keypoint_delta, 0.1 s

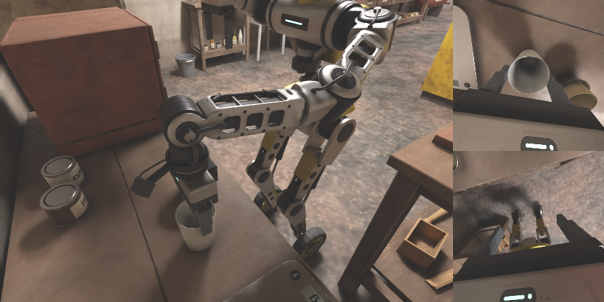R -30 198 790, 0 100 0, -49 0 87, 110. L -72 397 311, 0 100 0, -49 0 87, 76. Camera 484, -2 62 79, 100 3 0

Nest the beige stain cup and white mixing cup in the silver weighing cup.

R500500500 L500476500502499496498499504
